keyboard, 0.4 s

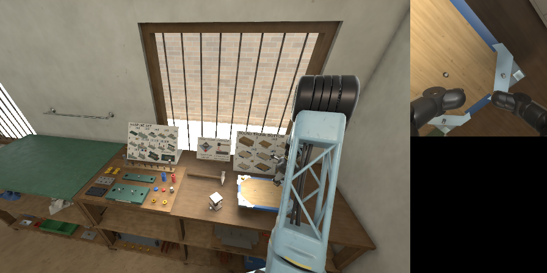R 453 742 635, 0 100 -1, 81 0 59, 32, tips 0 -29 158, 30 125 157, 0 26 160, -30 125 157. Base. Head -12 33. Camera 871, 0 55 83, 100 0 0

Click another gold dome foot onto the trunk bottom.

> d76 f19 s21 q28 j1
